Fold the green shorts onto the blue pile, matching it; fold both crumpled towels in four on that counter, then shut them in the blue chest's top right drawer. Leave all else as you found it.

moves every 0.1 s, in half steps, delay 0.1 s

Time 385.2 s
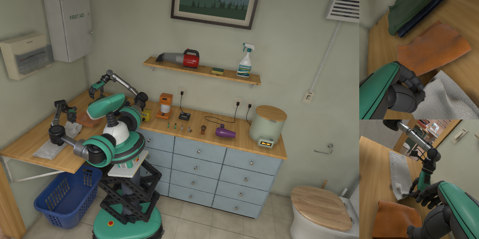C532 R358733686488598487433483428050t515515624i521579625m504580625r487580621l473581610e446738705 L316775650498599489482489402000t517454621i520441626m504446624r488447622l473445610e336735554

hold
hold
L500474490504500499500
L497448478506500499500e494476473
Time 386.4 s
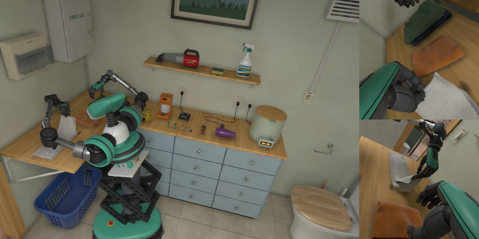C532 R358734686488598487433482428050t515515624i521579625m504580625r487580621l473581610e446738705 L313751634500600502482502402000t517454621i520440626m504446624r488447622l473445610e332729535

L489470443508500498500e497498441
L489478443507500496500e499506441
L489488443509500496500e499514441
L489494443512500497500e499518443
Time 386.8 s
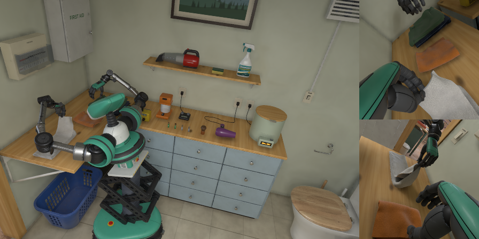C532 R358734686488598487433482428050t515515624i521579625m504580625r487580621l473581610e446738705 L311746621501600509482509402000t517454621i520440626m504446624r488447622l473445610e331730522

L489496441512500497500e503522440
L490496441512500497500e507520441
L491498443512502497500
L491498443512500497500
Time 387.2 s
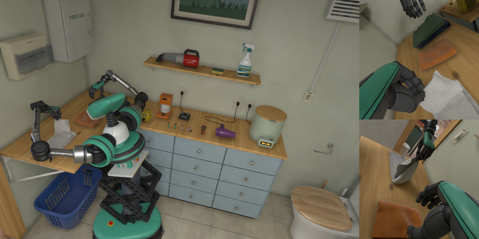C532 R358733686488598487433482427050t515515624i521579625m504580625r487580621l473581610e446737705 L308745607503598519482519404000t517454621i520440626m504446624r488447622l473445610e333735508

L489504443509500496500
L489506445509500496500
L488514447510500498500
L490520447510502498500
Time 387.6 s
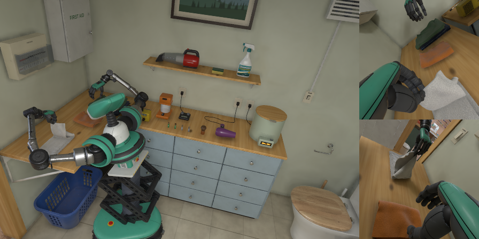C532 R358734686488598487433482428050t515515624i521579625m504580625r487580621l473581610e446737705 L306748596505596527482527405000t517453621i520440626m504446624r488447622l473445610e336741497

L490526447510502498500e522522452
L491526451510500498500e524518453
L493518471
L498504490
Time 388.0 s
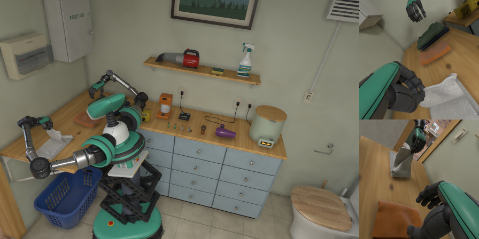C532 R358733686488598488433483428050t515515624i521579625m504580625r487580621l473581610e446738705 L304752588506595532483533407000t517453621i520440626m504445624r488447622l473445610e341745488

hold
hold
hold
hold
hold
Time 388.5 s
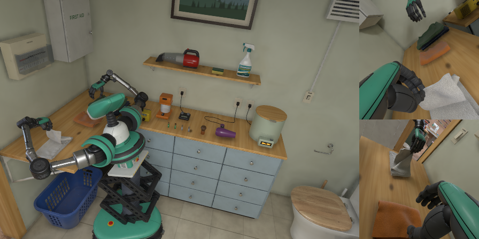C532 R358734686488598487433483428050t515515624i521579625m504580625r487580621l473581610e446738705 L305752588506595532482532407000t517453621i520440626m504445624r488447622l473445610e340745489

hold
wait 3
L494522473504500499500
L486544448508500498500
L482550440510500498500
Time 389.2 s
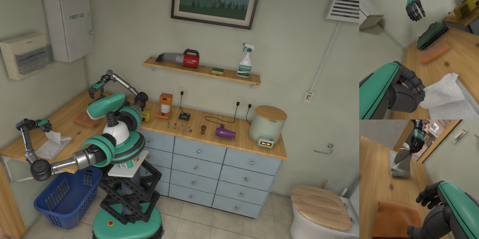C532 R358734686488598487433482428050t515515624i521579625m504580625r487580621l473581610e446738705 L303757582506594534483535408000t517453621i520440626m504445624r488447622l473445610e343748484

L484546448510500498500
L488544456508500498500
L490540463506500499500
L490536467504500499500
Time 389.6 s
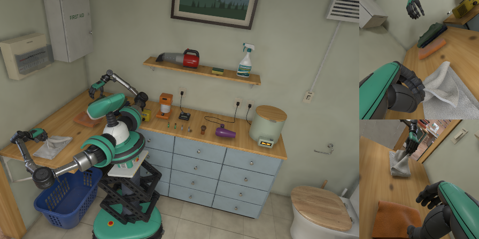C532 R358734686488598487433482428050t515515624i521579625m504580625r487580621l473581610e446738705 L300767572507591541483541410000t517453621i520440626m504445624r488447622l473445610e349752478

L491536469504500499500e515504484
L492534473
L492532475504500499500r500501500
L493528477
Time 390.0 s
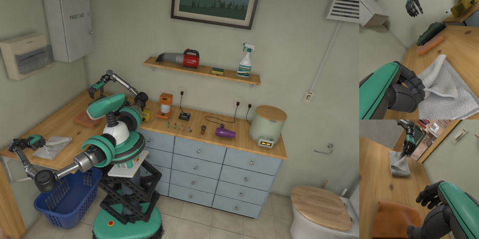C532 R358734686488598487433483428050t515515624i521579625m504580625r487580621l473581610e446738705 L298775566508590543483544412000t517453621i520440626m504445624r488448622l473445610e352754475

L493526479
L496524481
L496524482
L496520484
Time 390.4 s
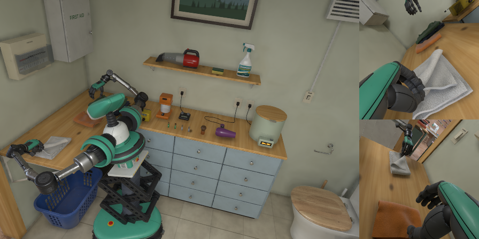C532 R358733686488598487433483428050t515515624i521579625m504580625r487580621l473581610e446738705 L297780562508590543483544412000t517453621i520440626m504445624r488448622l473445610e354755474

L497518488
L498510492
hold
L500500500
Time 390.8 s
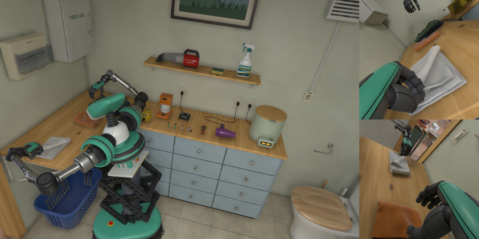C532 R358734686488598487433483428050t515515624i521579625m504580625r487580621l473581610e446738705 L297782560508590543483544412000t517453621i520440626m504445624r488448622l473445610e354756473

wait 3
Lt501488495i500515495r500499500
L500498498t500496499i500510497m500501500r500497500l500498500
Lt498509503i500502499m500496501r500492500l500495499
L499500496t498513503i500500499m500494501r500492500
L498500492t498516503i500497499m500493501r500492500l500494500
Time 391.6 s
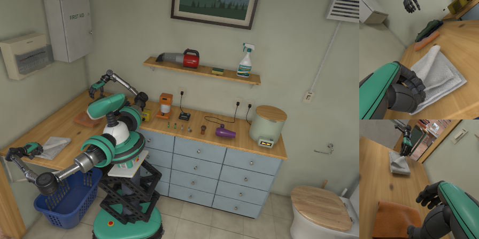C532 R358734686488598487433483428050t515515624i521579625m504580625r487580621l473581610e446738705 L296782560508590543483544412004t516460623i521442625m504442625r488441622l473442609e354756473

L500500492t499511501i500495500m500495500r500495500l500493500
L500498490498500500500m500496500r500496500l500494500
L497496488494500501500t500504500i500496500m500496500r500496500l500494500
L496492484492500502500t500503500i500496500m500496500r500496500l500495500
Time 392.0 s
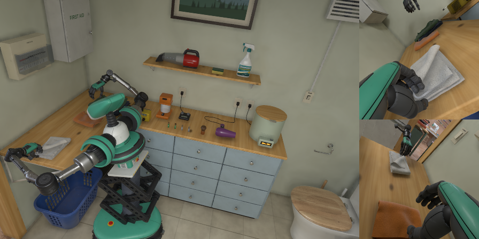C532 R358734686488598487433483428050t515515624i521579625m504580625r487580621l473581610e446738705 L296782557507591541483541411022t515472624i521435625m504435625r488435622l473433609e355755473

L496488482490500500500t500504500i500495500m500495500r500495500l500494500
L498482484488496501500t500504500i500495500m500496500r500496500
L501474487486492503500t500504500i500496500m500496500r500496500l500496500
L506464488486488503500t500504500i500496500m500496500r500496500l500496500
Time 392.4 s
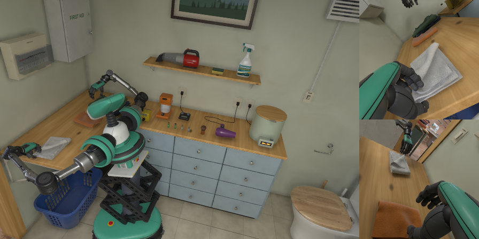C532 R358734686488598487433483428050t515515624i521579625m504580625r487580621l473581610e446738705 L296777554505594532487533406032t515476624i521430625m504430625r488429622l473427609e355753472

L508458492484486502500t500504500i500497500m500496500r500496500
L507456496484486502500i500497500l500497500
L509454504488484501500
L511452512490482500500t501502500i500498500m500499500r500499500l500498500e503476495
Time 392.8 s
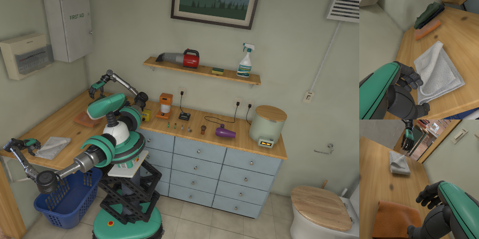C532 R358734686488598487433483428050t515515624i521579625m504580625r487580621l473581610e446738705 L297769553501597523496523403038t514479624i521426625m504426625r488426622l473424609e356749470

L513450520490482500500m500499500
L517450529490482500500t500502500m500498500r500498500l500499500
L519448537490482500500
L513458532492486500500t500501500
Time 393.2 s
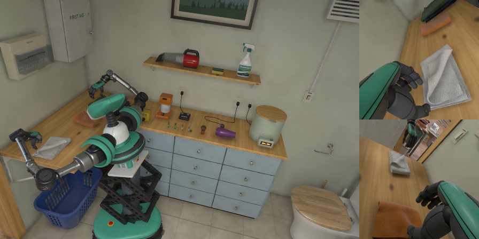C532 R358733686488598488433483428050t515515624i521579625m504580625r487580621l473581610e446738705 L300758558498599516510516402042t515481624i521425625m504425625r488424622l473423609e355744472

L506478515
hold
hold
hold
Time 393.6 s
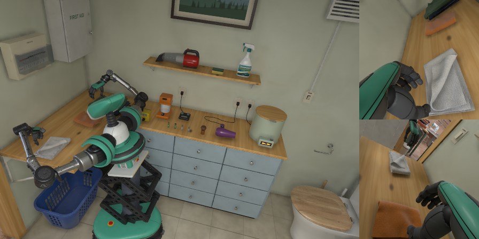C532 R358734686488598488433483427050t515515624i521579625m504580625r487580621l473581610e446738705 L301756560498599514513514402042t515482624i521425625m504424625r488424622l473423609e353743473

hold
R486512474496496501500t500501500r500499500 L501492485
R472524449493490504500i500498500m500498500r500498500l500499500 L499484469502498500500i500499500l500499500
R465528438493490506500t500505500m500499500 L498482464
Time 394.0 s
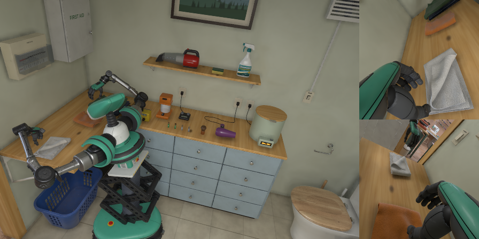C532 R355736680487598484436480426049t515515624i521579625m504579625r487579621l473581610e445738705 L301754557498599514513515402042t515482624i521425625m504424625r488424622l473422609e355743471

R466528440493490506500t500502500m500499500 L498482464
R468530442491490506500t500503500i500498500r500499500l500499500 L498482466500498500500
R469530444491490506500t501507499i500495500m500497500r500498500l500498500 L499482467t500501500
R471528443491490506500t500501500i500499500m499500500 L501484469502498500500
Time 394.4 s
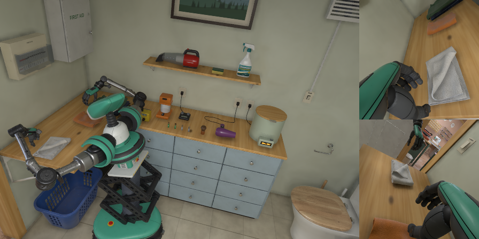C532 R348743667485596478443473422042t515520624i521575625m504578625r487577621l473579610e442738705 L300750550498599515514515402043t515482624i521424625m504424625r488424622l473422609e358742469

R471526443493488506500t500504500i500498500m500498500l500498500e480496501 L499486469
R473528443493488506500t499497501i500501500r500499500e480496503 L499486469
R473528443491490506500i500499500m500498500r500499500e478498503 L500486471502500502500m500499500r500499500
R473528445491490506500t500498500m500498500r500499500e476500501 L500490473502498502500
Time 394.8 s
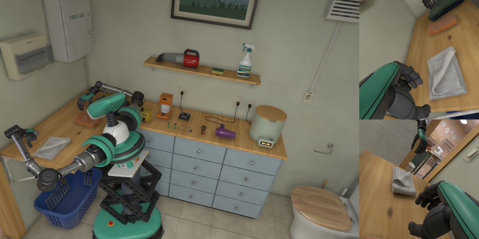C532 R342749654483594471451467420040t515520625i521575625m504576625r487576621l473578610e436738706 L300747543497599517515517403043t515482624i521424625m504424625r487424622l473422609e361741467

R473526447493490506500r500498500l500499500e471498500 L499488476
R475528446493490506500 L501488477
R477528446493492504500t500501500i500499500m500498500 L501490477
R477526446493492504500t500504500i500498500m500499500r500499500l500498500 L501490477502500500500
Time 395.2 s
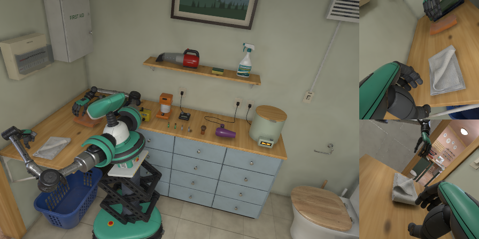C532 R335756640483592464459460418038t515520624i521573625m504573625r487574621l473577610e429738706 L300745537497598517516518403044t515482624i521424625m504423625r487423622l473422609e363741465

R475526446493492504500t500502500m500499500r500499500l500499500 L501490477
R476526448493492504500t500504500i500498500l500498500 L501492479
R478526448493492504500t500508499i500495500m500497500r500499500 L499492480
R478526448493490504500t500501500i500499500m500500501r500499500e459502493 L499492480502500500500
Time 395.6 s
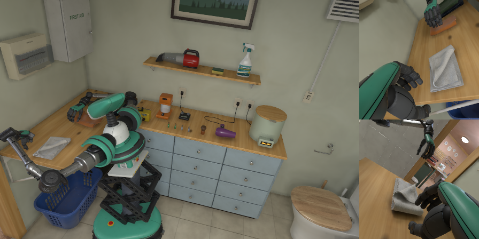C532 R330762628483589458466455418029t515527624i521569625m504572625r488573621l473575610e420739704 L300743533497598518516519403044t515482624i521424625m504423625r487423622l473422609e365741464

R478526450495490503500t500498500m500499500r500498500l500499500 L502492481
R478526450495492503500m500499500 L502494481
R480528449493492504500t500499500i500499500m500498500l500498500 L502492481
R482526449493492504500i500499500r500499500 L502494483502500502500
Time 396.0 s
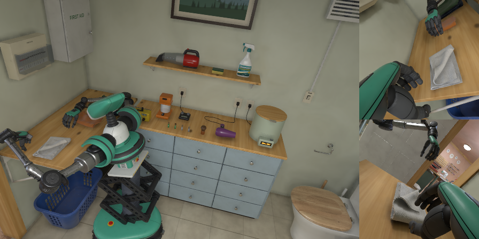C532 R326768617485587453473450418032t515524624i521570625m504570625r488571621l473573610e411741702 L300741529497598519516520403044t515482624i521424625m504423625r487423622l473422609e366741463

R483526451493492504500m500499500r500499500 L503496485
R483526451493492504500t500504500i500498500l500499500e459532483 L501496485
R483524455495492503500t500501500i500499500e461536480 L501496487
R490514474496494501500t500503500i500498500m500498500
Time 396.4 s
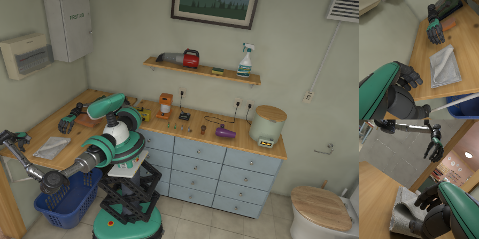C532 R322773607486584448478446419028t515526624i521568625m504570625r488570621l473572610e401747698 L301741526496598520516521403044t515482624i521424625m504423625r487423622l473422609e367741462

R498504490498498500500t500499500i500501500m500499500
hold
Rt500498500
hold
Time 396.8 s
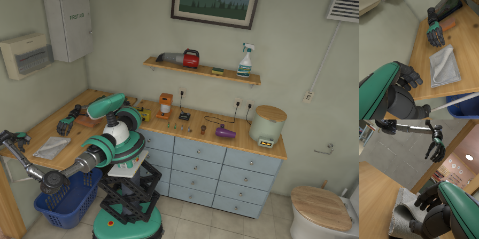C532 R322773606486584447479446419030t515524624i521569625m504569625r488570621l473572610e400748698 L301741526497598520516520403044t515482624i521424625m504423625r487423622l473422609e368741462

hold
R500498500
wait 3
R500508490498500500500m500501500
R500516482496500501500t500499500
R499518478496500501500
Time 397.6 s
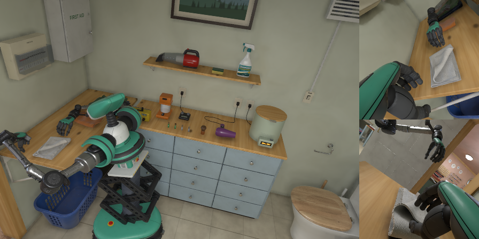C532 R322774605486583446479445419030t515524624i521569625m504569625r488570621l473572610e400750697 L301741526496598520516520403044t515482624i521424625m504423625r487423622l473422609e368741462

R497516480496500501500i500501500m500501500r500501500l500501500
R497512480494500501500
R497508480
R495504479
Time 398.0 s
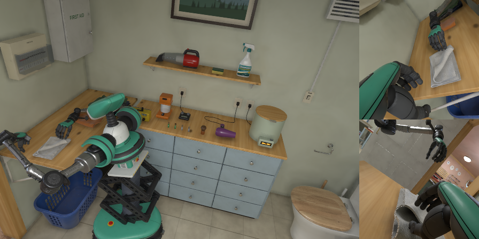C532 R321777600486581443480442421032t515523624i521570625m504570625r488571621l473573610e398753695 L301741526496598520516520403044t515482624i521424625m504423625r487423622l473422609e368741462

R493502477498500500500
R492502475
R491500477498500502500
R490500482
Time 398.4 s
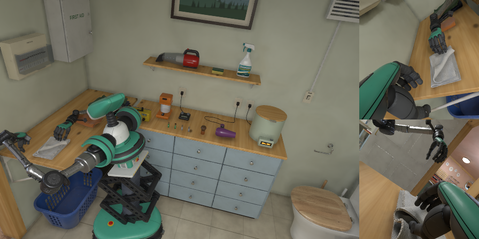C532 R319778594485580442480441422032t515523624i521570625m504570625r488571621l473573610e394754693 L301741526496598520516520403044t515482624i521424625m504423625r487423622l473422609e368741462

R489500488498500500500
R488500492
R487500497e492512492
R484498502e494514491
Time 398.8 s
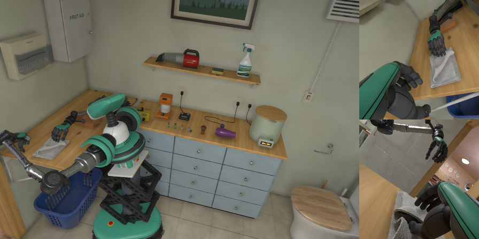C532 R316778592485580442480440422032t515523624i521570625m504570625r488571621l473573610e391755691 L301741526496598520516520403044t515482624i521424625m504423625r487423622l473422609e368740462

R482498502e492512492
R478498503
R476500503
R472496504t500500501
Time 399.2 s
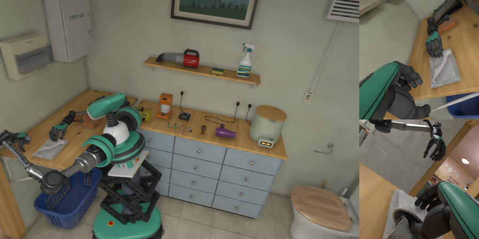C532 R312778593485580442480440423032t515523624i521570625m504570625r488571621l473573610e389757689 L301741526496598520516520403044t515482624i521424625m504423625r487423622l473422609e368741462

R473498506
R482498504
Rt499500500
hold
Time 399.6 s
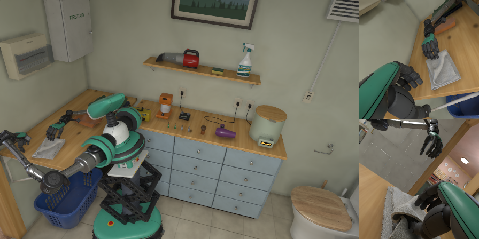C532 R308778594485580442480440423032t515523625i521570625m504570625r488571621l473573610e387758687 L301741526496598520516520403044t515482624i521424625m504423625r487423622l473422609e368741462

hold
R498494498r500499500
R495490495t500501499m500499500l500499500
R495490495
R495492495i500499500
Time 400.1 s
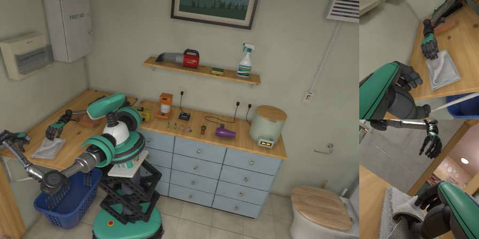C532 R307776593485580442480440423031t515524624i521570625m504570625r488570621l473573610e386757686 L301741526496598520516520403044t515482624i521424625m504423625r487423622l473422609e368741462

R493494495
R491498496t500499500i500499500r500499500l500499500
R490498494t500504500i500498500m500499500r500494500l500494500
R490498494t500501500i500499500r500499500l500499500
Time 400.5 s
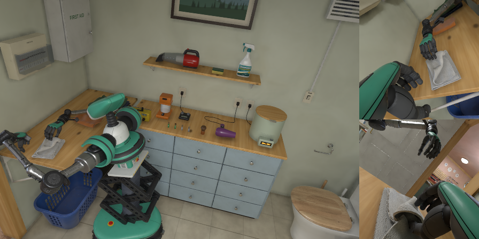C532 R305776592485580442480440423030t515524624i521569625m504570625r488570621l473571610e384757685 L301741526496598520516520403044t515482624i521424625m504423625r487423622l473422609e368741462

R491498496t500503500i500498500m500499500r500496500l500496500
R493500497i500498500m500497500r500500501l500500499
R496500501t500504500m500499500r500496500l500496500
R497500503t501512497i500493498m500496499r500496500l500497500
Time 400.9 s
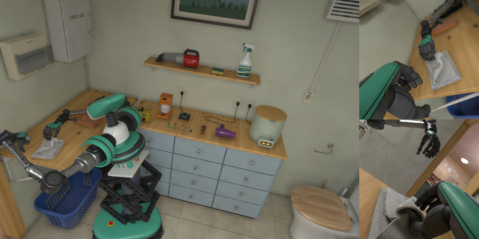C532 R303776591485580442480440423024t516528624i521567625m504567625r488566622l472567609e383757683 L301741526496598520516520403044t515482624i521424625m504423625r487423622l473422609e368741462

R498500502t501520494i500489497m500494498r500496500l500496500
R500502502t501519493i500489497m500494498r500497500l500497500
Rt501512496m500495499r500498500
R500500502t501510496i499493498r500498500l500498500
